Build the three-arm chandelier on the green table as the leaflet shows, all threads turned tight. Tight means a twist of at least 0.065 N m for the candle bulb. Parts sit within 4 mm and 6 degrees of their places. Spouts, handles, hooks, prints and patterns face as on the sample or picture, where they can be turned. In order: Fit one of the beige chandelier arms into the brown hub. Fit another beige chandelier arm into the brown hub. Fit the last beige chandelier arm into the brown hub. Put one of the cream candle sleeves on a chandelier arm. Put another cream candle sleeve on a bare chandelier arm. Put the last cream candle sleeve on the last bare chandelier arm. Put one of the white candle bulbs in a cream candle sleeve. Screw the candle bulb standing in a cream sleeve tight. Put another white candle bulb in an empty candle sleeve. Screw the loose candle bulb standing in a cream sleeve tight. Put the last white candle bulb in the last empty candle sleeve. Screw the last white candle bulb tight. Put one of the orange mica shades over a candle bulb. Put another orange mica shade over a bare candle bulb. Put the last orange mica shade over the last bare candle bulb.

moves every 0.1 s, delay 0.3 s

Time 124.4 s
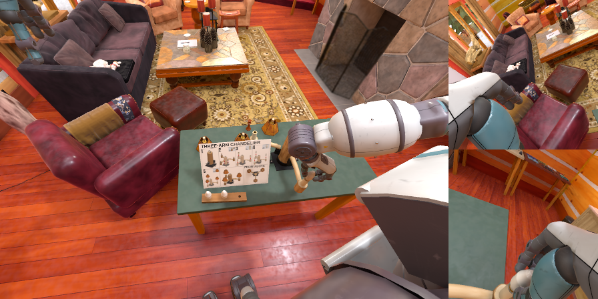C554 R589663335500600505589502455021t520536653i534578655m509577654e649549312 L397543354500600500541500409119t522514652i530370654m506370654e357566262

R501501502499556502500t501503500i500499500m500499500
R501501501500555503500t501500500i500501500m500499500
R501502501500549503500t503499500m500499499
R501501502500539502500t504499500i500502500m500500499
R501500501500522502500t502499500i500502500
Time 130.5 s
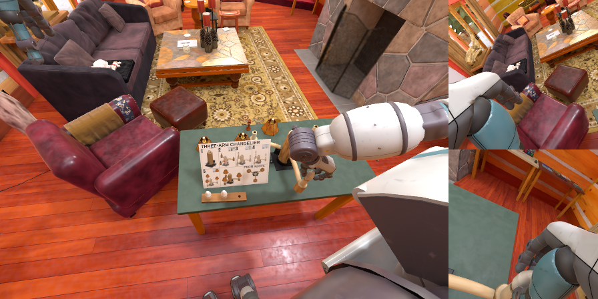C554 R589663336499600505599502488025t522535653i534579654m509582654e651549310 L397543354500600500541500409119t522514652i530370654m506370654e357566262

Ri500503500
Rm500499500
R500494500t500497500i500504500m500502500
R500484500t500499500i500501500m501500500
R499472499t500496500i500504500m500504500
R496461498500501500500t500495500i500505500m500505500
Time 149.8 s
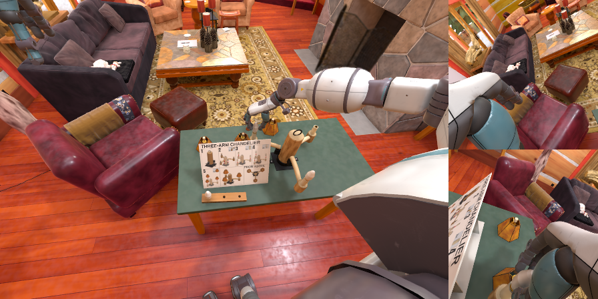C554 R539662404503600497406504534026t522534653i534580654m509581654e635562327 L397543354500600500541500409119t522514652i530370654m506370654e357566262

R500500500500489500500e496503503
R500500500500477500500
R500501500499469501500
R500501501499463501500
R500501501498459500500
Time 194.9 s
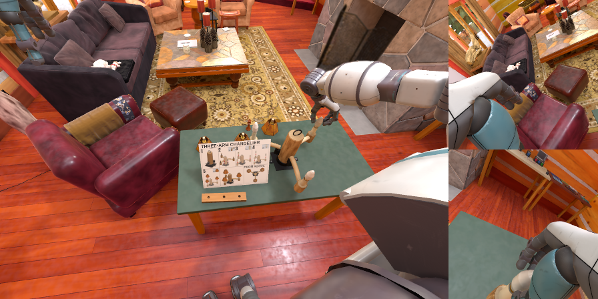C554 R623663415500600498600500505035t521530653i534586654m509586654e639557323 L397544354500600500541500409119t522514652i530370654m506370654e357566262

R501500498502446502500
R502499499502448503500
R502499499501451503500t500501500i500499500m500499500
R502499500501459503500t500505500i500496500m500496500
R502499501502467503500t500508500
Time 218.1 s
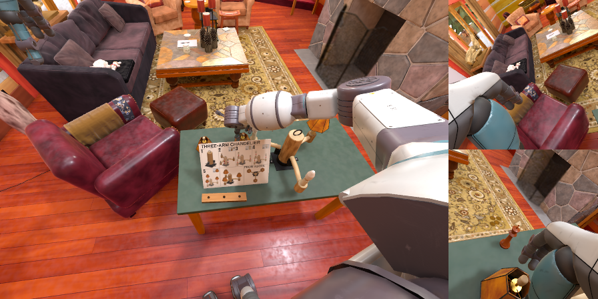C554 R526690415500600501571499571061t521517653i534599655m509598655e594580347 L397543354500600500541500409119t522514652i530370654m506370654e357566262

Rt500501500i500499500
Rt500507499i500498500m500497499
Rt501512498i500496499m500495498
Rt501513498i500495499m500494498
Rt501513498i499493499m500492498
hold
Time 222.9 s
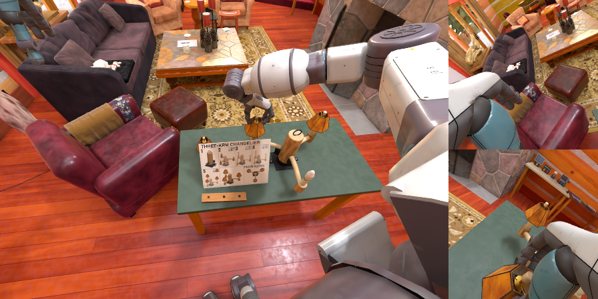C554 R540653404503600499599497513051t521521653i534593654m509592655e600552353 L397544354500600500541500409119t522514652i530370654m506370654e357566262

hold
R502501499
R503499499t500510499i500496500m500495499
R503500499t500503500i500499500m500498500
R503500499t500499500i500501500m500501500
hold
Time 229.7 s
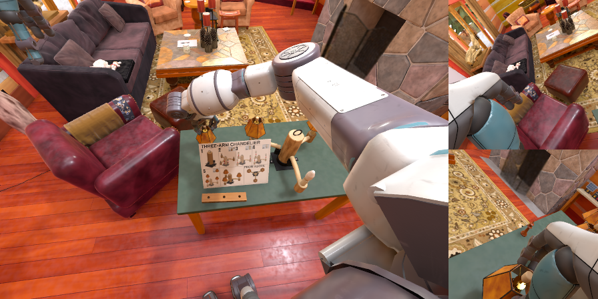C554 R476667407499600501586500551050t521522653i534593654m509593654e548565360 L397543354500600500541500409119t522514652i530370654m506370654e357566262

R535458490499514499500e530469501
R537460489499514500500e529458501
R541464487499515500500e531458498
R543467485499515499500e533462495
R545470483499514499500e536467492
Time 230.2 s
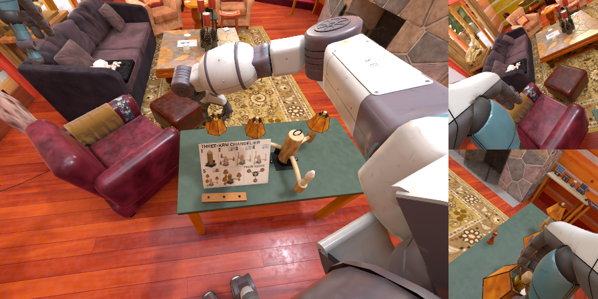C554 R495641401499600502597501524050t521522653i534593654m509593654e568546362 L397543354500600500541500409119t522514652i530370654m506370654e357566262

R547473482498514500500e542477489
R548477480498515500500e545487487
R548480478499515499500e545489484
R548482476499515499500e542482482
R548483475499515500500e543482479
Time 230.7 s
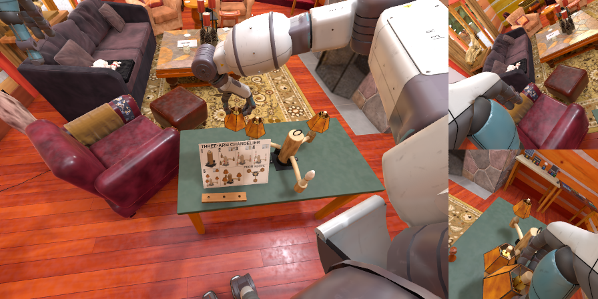C554 R516627393498600502600502500050t521522653i534593654m509593654e584533359 L397544354500600500541500409119t522514652i530370654m506370654e357566262

R548488472499515500500e545493477
R548491470499515499500e546501475
R547493468499514499500e546504472
R546495467499514500500e545507469
R545498465499515500500e545509466
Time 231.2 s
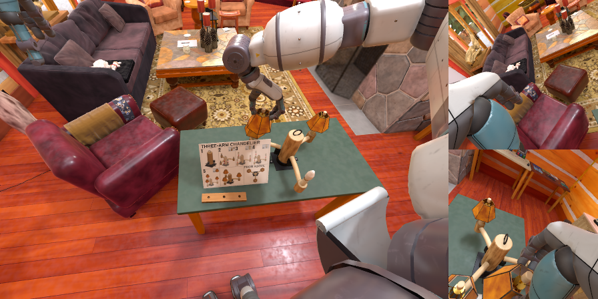C554 R544618377498600502595502470050t521522653i534593654m509593654e614527345 L397544354500600500541500409119t522514652i530370654m506370654e357566262

R544500464499515499500t502513498e544511464
R543503463499515499500e542514461
R542507461499515499500e541517458
R540511461500514500500
R538516461499514500500
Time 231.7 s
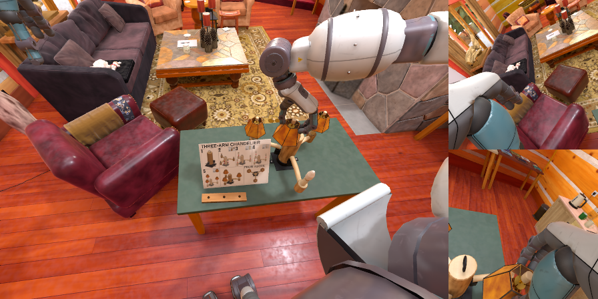C554 R567617358499600503584503446050t522522653i534593654m509593654e638532326 L397544354500600500541500409119t522514652i530370654m506370654e357566262

R535520463499514500500
R530525467500514499500
R522529475500512499500
R513529485499509500500
R506526494499505500500
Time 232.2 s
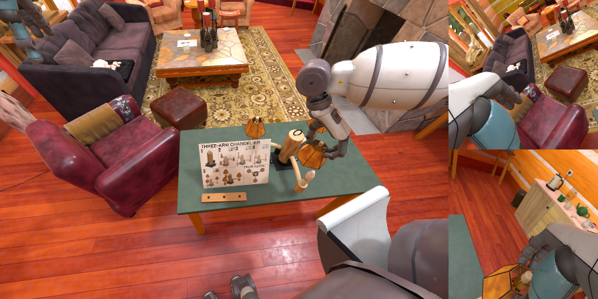C554 R586627338499600503567503426050t522522653i534593654m509593654e655541303 L397543354500600500541501409119t522514652i530370654m506370654e357566262

R501520499
R499511500500501500500
hold
hold
hold
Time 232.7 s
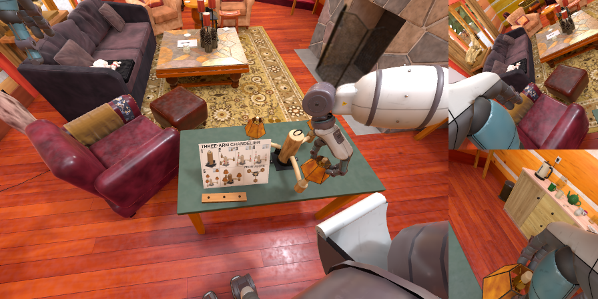C554 R589638334499600502560502420050t522522653i534593654m509593654e657542300 L397543354500600500541500409119t522514652i530370654m506370654e357566262

hold
hold
R500500501
hold
hold
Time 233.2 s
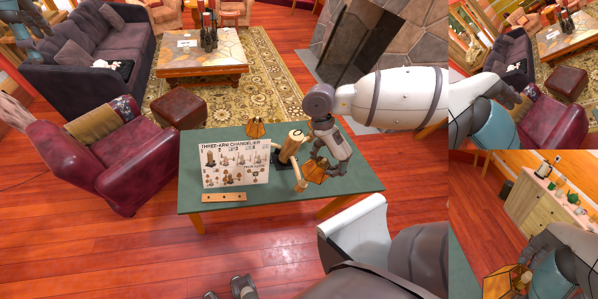C554 R589638334499600503560503420050t522522653i534593654m509593654e657542301 L397543354500600500541500409119t522514652i530370654m506370654e357566262

R500499500
Rt500513498m499493499
hold
R500504500
R500510500501499499500
R500514499
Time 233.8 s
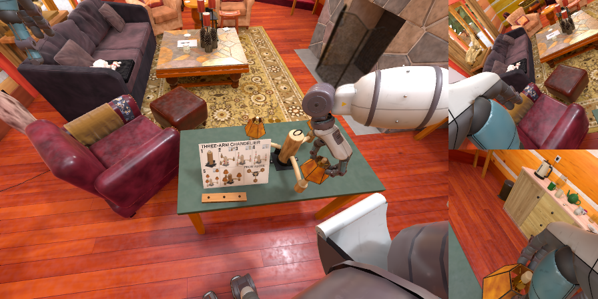C554 R589638334499600503560503420050t521522653i534593654m509593654e657542301 L397543354500600500541500409119t522514652i530370654m506370654e357566262

R499513500
R499512500
R500511500
R501512500
R500511500
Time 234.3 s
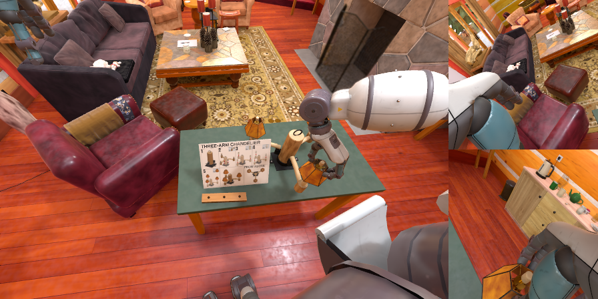C554 R589643334500600503561503421050t521522653i534593654m508593655e655543303 L397543354500600500541500409119t522514652i530370654m506370654e357566262

R500512500
R500513501
R500513501
R500513500
R500510500
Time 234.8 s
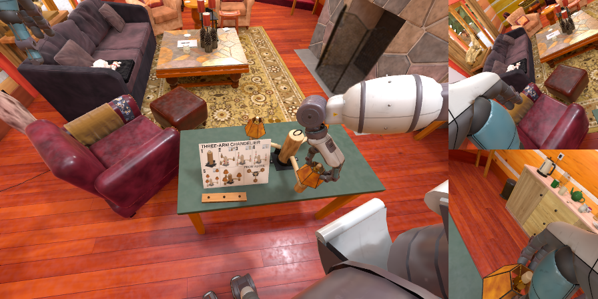C554 R589650334500600503561503421050t521522653i534593654m508593655e653543307 L397543354500600500541500409119t522514652i530370654m506370654e357566262

hold
hold
R501504501
hold
R501503502
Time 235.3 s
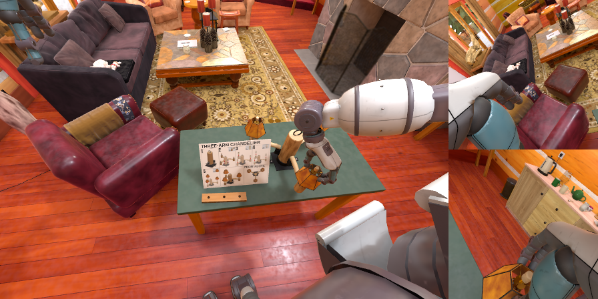C554 R589653334500600503561503421050t521522653i534593654m508593655e653543308 L397543354500600500541501409119t522514652i530370654m506370654e357566262

R501500503
R501499504t500506500i500497500m500497500
Rt501500500i501500500m500499500
Rt500499500i500501500m500501500
R500501502
Rt500499500i500501500m500501500
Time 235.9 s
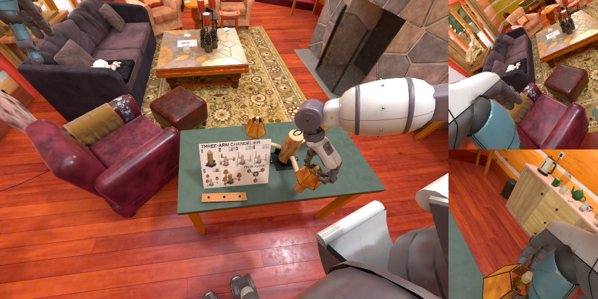C554 R589652335500600503561502421051t520522653i534594655m508594655e653543308 L397543354500600500541500409119t522514652i530370654m506370654e357566262

Ri500501500
Rt500497500i500503500m500502500
Ri500503500m500503500
hold
hold
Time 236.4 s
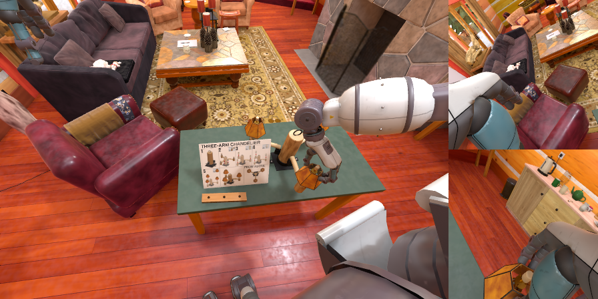C554 R589652335500600503561502421056t520520653i534597655m508596655e652543308 L397543354500600500541501409119t522514652i530370654m506370654e357566262

R500496499t501497500i500502500m500503500
R500488499
R501478499i500502500
R503470499m501501500
R512467500499500500500
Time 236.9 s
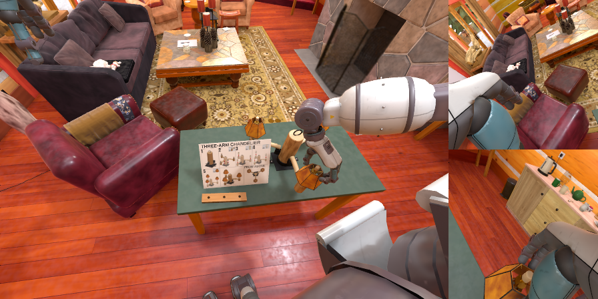C554 R589650335500600503561503421063t521516653i534600655m508601655e653543306 L397543354500600500541500409119t522514652i530370654m506370654e357566262

R527471503
R540478506498500500500
R545484507
R544487507499500500500
R540489506499500500500
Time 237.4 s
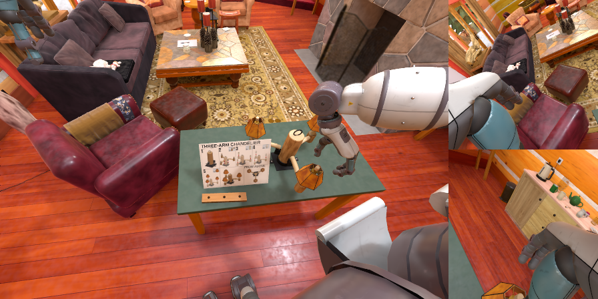C554 R597636335500600503561502421065t521516653i534601654m509601655e659543296 L397543354500600500541500409119t522514652i530370654m506370654e357566262

R532492505
R522494504499500499500e504496489
R513496503e502496495
Re501498498
R502500500
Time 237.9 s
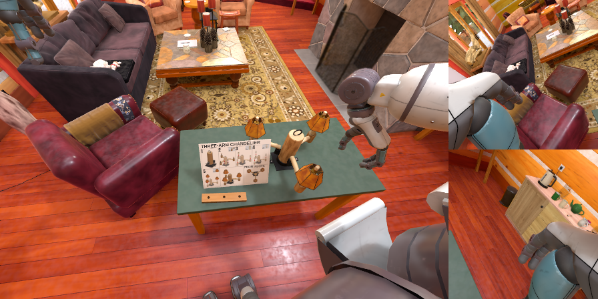C554 R618630339498600500561501421065t521516653i534601654m509601655e666543279 L397543354500600500541500409119t522514652i530370654m506370654e357566262

hold
hold
hold
hold
hold
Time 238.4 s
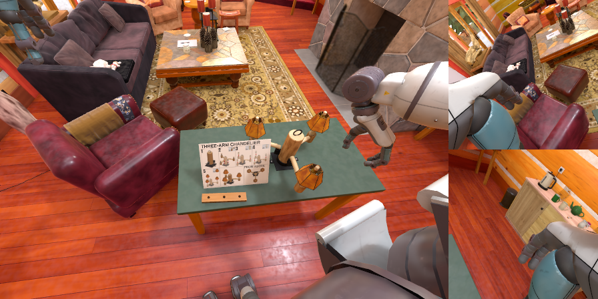C554 R619630339499600500561500421065t521516653i534601654m509601655e666542279 L397543354500600500541500409119t522514652i530370654m506370654e357566262

hold
hold
hold
hold
hold
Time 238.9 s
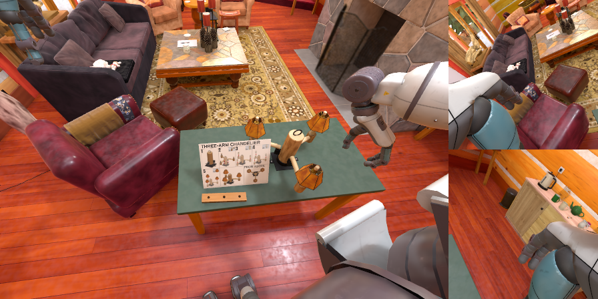C554 R619630339499600500561500421065t521516653i534601654m509601655e666542279 L397543354500600500541500409119t522514652i530370654m506370654e357566262

hold
hold
hold
hold
hold
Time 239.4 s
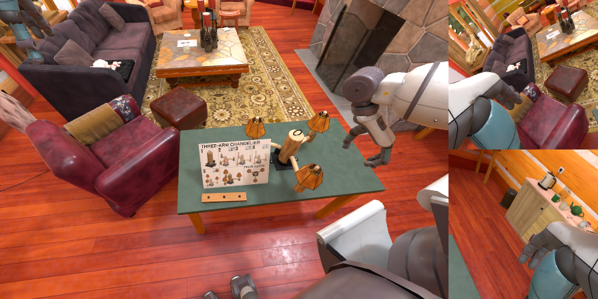C554 R619630339499600500561500421065t521516653i534601654m509601655e666542279 L397543354500600500541500409119t522514652i530370654m506370654e357566262

done
